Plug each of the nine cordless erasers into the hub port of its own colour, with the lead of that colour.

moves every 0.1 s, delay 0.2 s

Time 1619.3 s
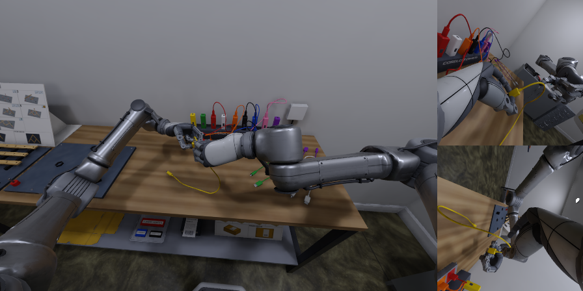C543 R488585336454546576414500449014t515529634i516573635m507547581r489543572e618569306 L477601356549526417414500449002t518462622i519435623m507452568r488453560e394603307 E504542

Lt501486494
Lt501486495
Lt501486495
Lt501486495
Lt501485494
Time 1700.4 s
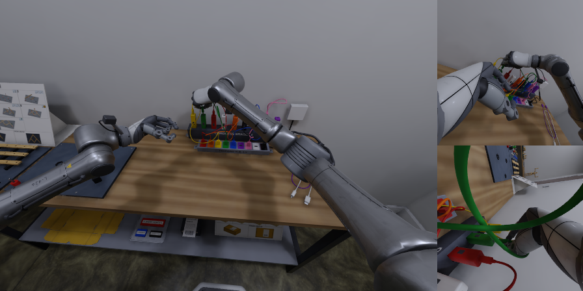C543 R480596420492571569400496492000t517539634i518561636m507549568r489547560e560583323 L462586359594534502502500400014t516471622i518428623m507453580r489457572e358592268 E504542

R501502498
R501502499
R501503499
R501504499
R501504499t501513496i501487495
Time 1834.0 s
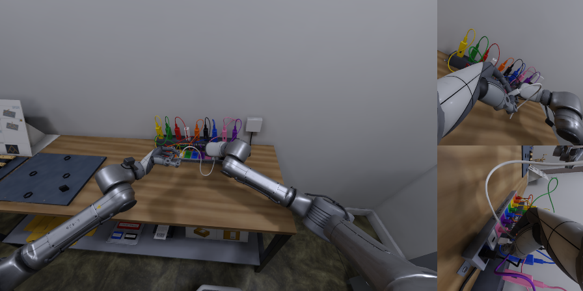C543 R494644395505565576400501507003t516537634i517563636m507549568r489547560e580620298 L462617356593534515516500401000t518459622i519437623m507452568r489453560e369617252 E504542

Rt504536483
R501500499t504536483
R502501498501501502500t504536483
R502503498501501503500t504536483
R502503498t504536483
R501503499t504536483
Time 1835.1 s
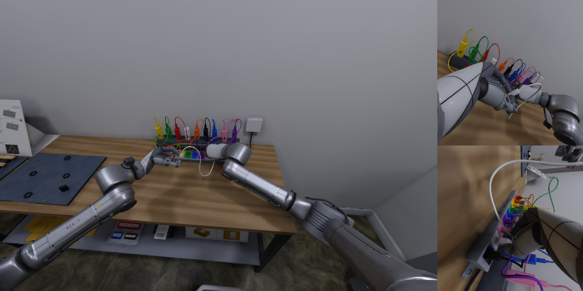C543 R495647395504564576400498507003t516537634i517563636m507549568r489547560e579622296 L462617356593534515516500401000t518459622i519437623m507452568r489453560e369617252 E504542

Rt504536483
R501503499t504536483
Rt504536483
Rt504536483
R502505499500501500500t504536483
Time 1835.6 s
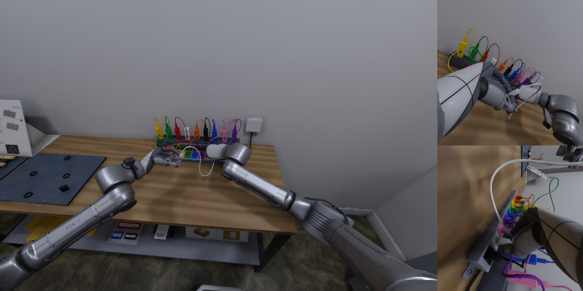C543 R495647395504564577400498507003t516537634i517563636m507549568r489547560e579622296 L462617356593534515516500401000t518459622i519437623m507452568r489453560e369617252 E504542

R502507499t504536483
R502508499t504536483
R502509500t505536483
R502510500t505536483
R502511500t505536483
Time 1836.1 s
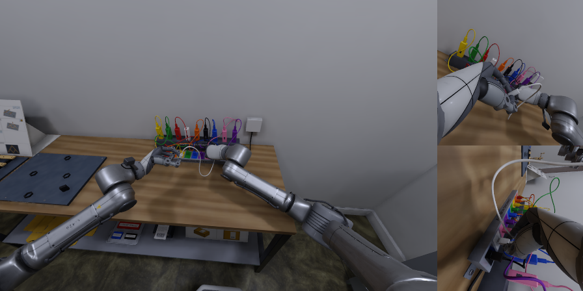C543 R495648395505564577400498508003t516537634i517563636m507549568r489547560e578623295 L462617356593534515516500401000t518459622i519437623m507452568r489453560e369617253 E504542

R502509499t505536483
R502509499t505536483 Lt502491496i501508497
Rt505536483
R502508500t505536483
R502506500t505536483
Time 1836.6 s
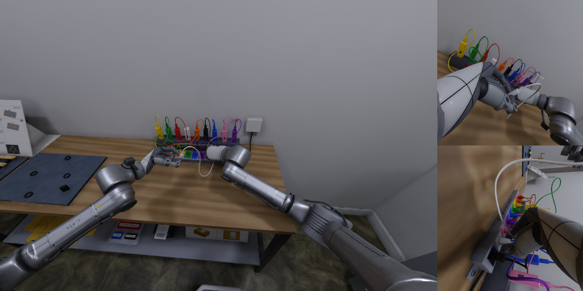C543 R495649395505563577400498508003t516537634i517563636m507549568r489547560e578624295 L462617356593534515516500401000t518459622i519436623m507452568r489453560e369617253 E504542

R502504500t505536483
Rt505536483
Rt505536483
Rt505536483
Rt505536483
R502504500t504534484i507464481
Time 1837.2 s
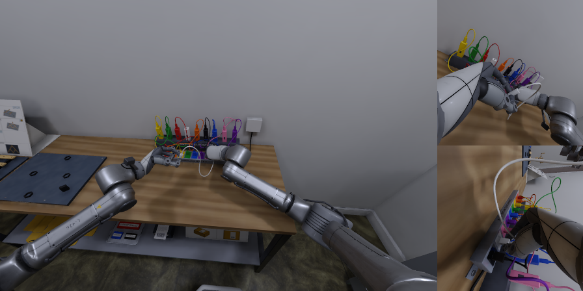C543 R495649395505564577400498508003t516537634i517563636m507549568r489547560e578624295 L462617356593534515516500401000t518459621i519436623m507452568r489453560e369617253 E504542

R501501499t502522491i504478490m500500502r500498504
R501500499t500503498i501498497m499499508r500499507
R501500499t499493500i499508499r500498509
R501499498t499493500i499509500r500499507
R501498496t499493501i499509501m500500503r500498507
R500498495t499494501m500500503
R500497494t499494501i499508501r500499503
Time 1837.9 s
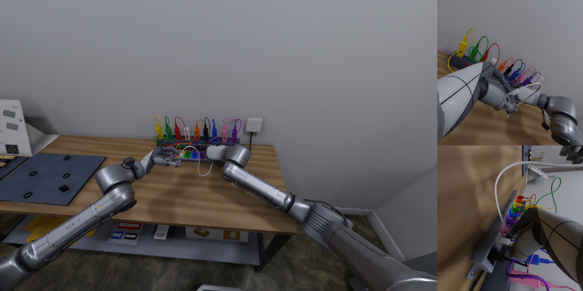C543 R495648394505564577400498508009t516532634i517568634m507548576r489544571e579624294 L462617356593534515516500401000t518459621i519436623m507452568r489453560e369617252 E504542

R500495490i499507501m500500502
R500491483i499506501m500500502
R500485475t500499500i499502501r500500498
R499477466t500502500i500497500
R499471461t500503500i500496500e508507489 Li501510496
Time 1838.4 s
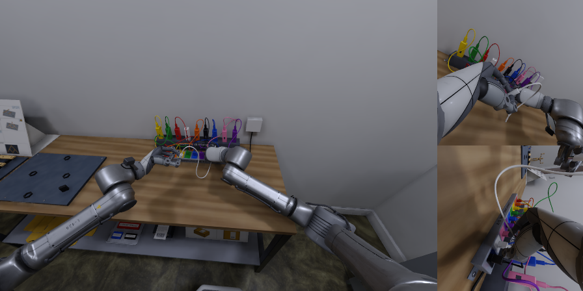C543 R494644385505564576400498508019t515527634i516576636m507547580r489543573e581626291 L462617356593534515516499401000t518459621i519436623m507452568r489453560e369617252 E504542

R500466460500499501500e509504491
R502463462500496502500i500498500e514499495
R503461463500493504500
R504461464500490506500
R505461464499489507500
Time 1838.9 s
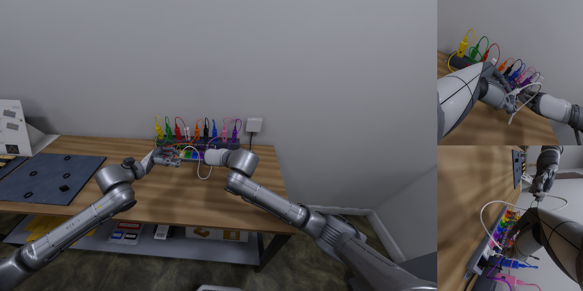C543 R494628368499564577400495503014t515529635i516572636m507547580r489543572e588627287 L462617356593534515516500401000t518459621i519437623m507452568r489453560e369617252 E504542

R504463465500489507500
R503468468500490506500
R503474472500492505500
R503480477499495504500
R502487483499497503500
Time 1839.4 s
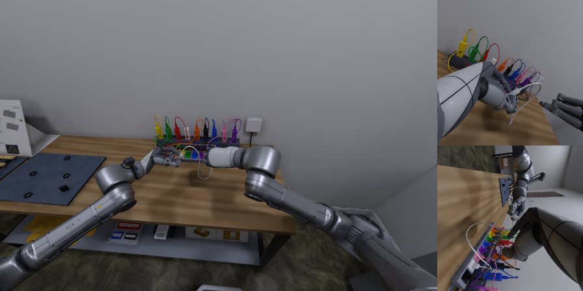C543 R495610351478563575402483485014t515529635i516572636m507547580r489543572e599622286 L462617356593534515516500401000t518459621i519437623m507452568r489453560e369617252 E504542

R501493491500498501500
hold
Lt501492497i502510495
hold
R497497497500499501500t500501500i500499500
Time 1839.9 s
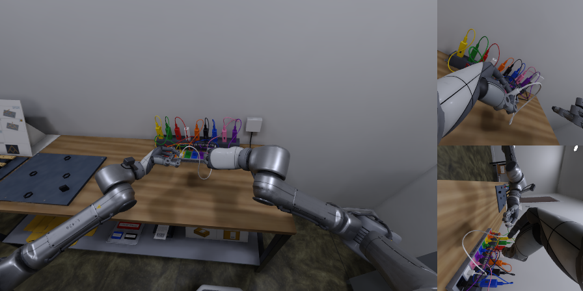C543 R495608347476563574403482483014t515529635i516572636m507547580r489543572e601621286 L462617356593534515516499401000t518459621i519437623m507452568r489453560e369617252 E504542

R488492492500498503500
R477488489500495505500
R466486488501491509500
R461489493501488511500
R462497502501488512500e483504505
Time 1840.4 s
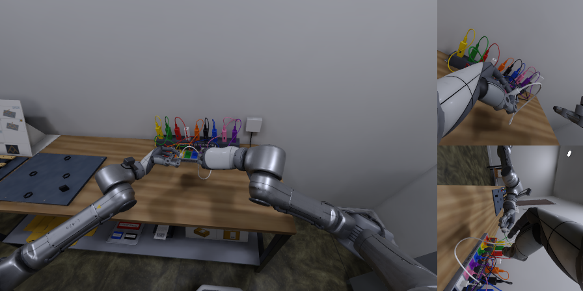C543 R486604344466560572406475477013t515530635i516571636m507547580r489543572e596622289 L462617356593534515516500401000t518459621i519437623m507452568r489453560e369617252 E504542

R467505511501490511500
R473512516501494507500
R480513517
R486512515
R490510512
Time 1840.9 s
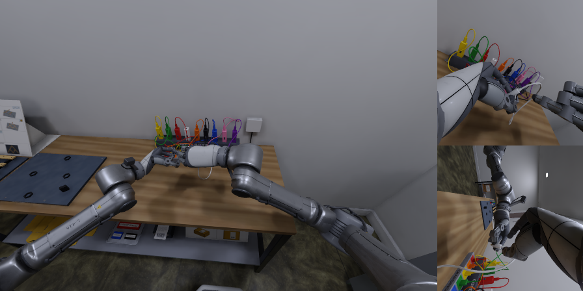C543 R469607349449554567414463464013t515530635i516571636m507547580r489543572e588622292 L462617356593534515516499401000t518459621i519437623m507452568r489453560e369617252 E504542

R493507509
R495505507
R497504505
hold
R500500500
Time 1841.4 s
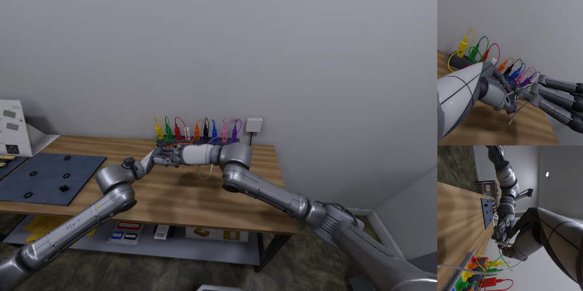C543 R465611354449554567414463464013t515530635i516571636m507547580r489543572e585622294 L462617356593534515516499401000t518459621i519437623m507452568r489453560e369617252 E504542

hold
Lt501492498
hold
R501500499t501504500i500495500
R500500501t501506500i500493500
R500501501t501506500i501493500
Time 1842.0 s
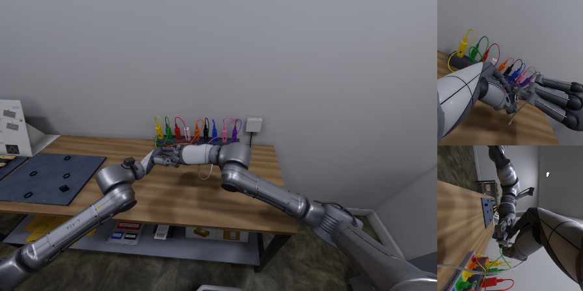C543 R465611355449554567414463464013t515530635i516571636m507547580r489543572e584622294 L462617356593534515516500401000t518459622i519437623m507452568r489453560e369617252 E504542

Rt501505500i501492500
Rt501505500i501493500
R501499499t501505500i500497499
Rt501507498i502490497m500499499r500501499
Rt501515494i503482493m500500497r500500497
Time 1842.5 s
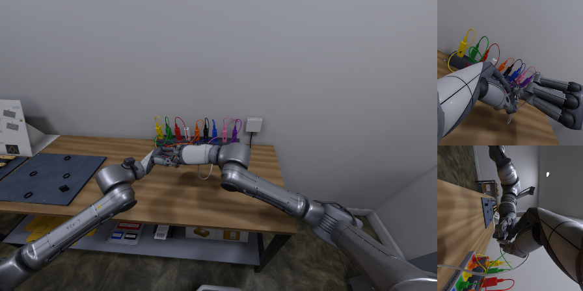C543 R464612355449554567414463464001t516537635i517562637m507548580r489543572e584622294 L462618356593534515516499401000t518459622i519437623m507452568r489453560e369617252 E504542

Rt502523490i504474489m500500496r500500497
Rt502523491i504475489r500500497 Lt501490496i502511495
R501499499t502522491m500500497r500500497
Rt502521492m500500497r500500497
Rt502521492m500500497r500500497
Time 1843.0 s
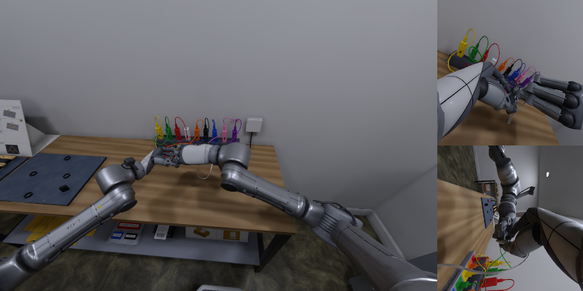C543 R464611355449553567414463464000t517540634i519561636m507547576r489543568e584622294 L462618356593534515516499401000t518459622i519438623m507452568r489453560e369617252 E504542

Rt502521492m500500497r500500497 Lt501494498i501506497
Rt503521492m500500497r500501497 Lt500499500i500501500
Rt503521492m500500497r500501497 Lt500501500i500499500
Rt503521492m500500497
Rt503521492m500501497r500501498 Lt500501499i500500499
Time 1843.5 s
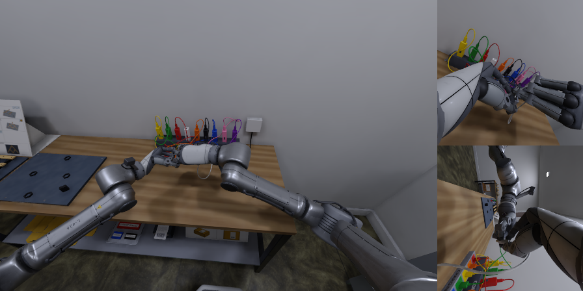C543 R464611355449553567414463464000t517539634i519561636m507548571r489544563e584622294 L462617356593534515516500401000t518460623i519437624m507452568r489453560e369617252 E504542

Rt503521492 Li500499500
Rt503521492r500502499 Lt499504500i499496500
Rt503521492 Lt499508500i499492500m500501505r500502504
Rt503521492 Lt499509500i499492500m500501506r501503507
Li499496500m500500506r501503507
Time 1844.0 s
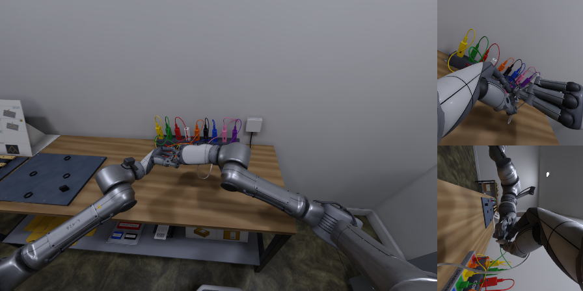C543 R464612355449554567414463464000t517539634i519561636m507549568r489546561e584622294 L462617356593534515516500401005t517463622i518433623m507452568r489453560e369617252 E504542

Lm500500507r500501506
Lr500500504
L500499499m499500504
L498498498
L494497497m500500501r500500501
